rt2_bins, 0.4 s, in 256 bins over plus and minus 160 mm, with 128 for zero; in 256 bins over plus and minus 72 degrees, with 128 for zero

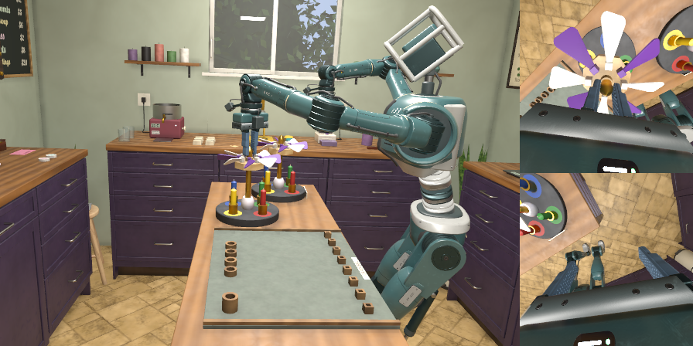R 382 -291 1139, 0 0 -100, 0 -100 0, 110. L 561 217 1100, 0 1 -100, -56 -83 0, 22. Base. Camera 210 1521 1368, 23 -94 -24, -97 -24 4

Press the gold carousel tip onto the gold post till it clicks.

0 128 128 128 128 128 128 0 128 128 129 128 128 128 182 128 128 128
